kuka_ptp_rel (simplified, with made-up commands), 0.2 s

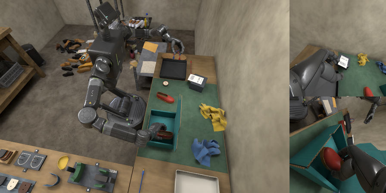R joints 53 83 -60 80 137 -60 -127, 468 -478 81, 57 3 -82, -4 100 1, 41, tips 15 15 124, 21 73 125, 4 70 125, -13 67 121, -27 68 110. L joints 50 48 -31 122 49 -68 91, 519 139 251, 27 -75 -61, -94 -34 0, 39, tips 15 -20 124, 21 -74 125, 4 -74 126, -12 -75 122, -27 -77 109. Torso joints 265. Base. Camera 479 -822 981, -16 56 -81, 98 19 -5

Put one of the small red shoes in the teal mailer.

R: PTP_REL {A1 2.09, A2 -1.81, A3 -6.38, A4 -2.36, A5 2.65, A6 2.43, A7 -4.25}
R: GRIP(26.5)
L: PTP_REL {A1 -0.09, A2 0.02, A3 -0.01, A4 0.00, A5 -0.03, A6 0.07, A7 -0.01}
L: GRIP(39.9)
